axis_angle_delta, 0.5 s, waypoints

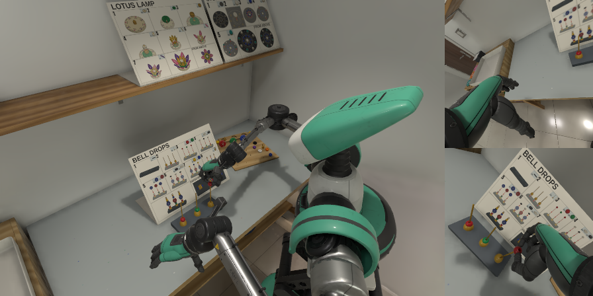R 484 -110 140, 1 1 -100, 97 -23 1, 7, tips 17 31 106, 18 61 108, 6 45 63, -10 43 56, -22 42 51. L 415 299 231, -1 0 -100, -100 0 1, 96, tips 15 12 123, 21 -106 124, 4 -106 125, -13 -107 122, -28 -104 102. Base. Camera 180 654 883, 26 -78 -56, -95 -31 0

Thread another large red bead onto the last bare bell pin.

right position: 0.0 0.0 -3.5; gripper: 0.0; thumb: 0.0 0.4 -0.3; index: 0.1 -0.7 -0.3; middle: 0.0 0.0 0.0; ring: 0.0 0.0 0.0; little: 0.0 0.0 0.0
left position: 0.0 0.0 0.0
